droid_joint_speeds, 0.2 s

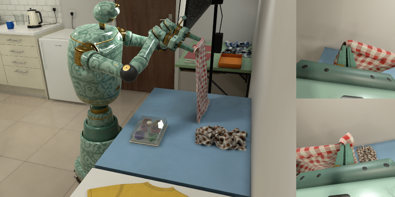R joints 87 21 -56 104 56 -112 93, 644 -96 1214, 93 0 -36, 0 -100 1, 2. L joints 80 24 -45 107 53 -110 83, 647 139 1215, 94 -1 -34, -1 -100 0, 2. Torso joints 302. Base. Camera 888 -1595 1638, -28 86 -43, 95 30 -2

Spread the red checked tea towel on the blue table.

[0.22, -0.03, 0.05, -0.09, -0.16, 0.17, -0.14, 0.98, 0.22, -0.05, 0.06, -0.09, -0.14, 0.15, -0.16, 1.00, -0.003, 0.000, 0.000, 0.00]
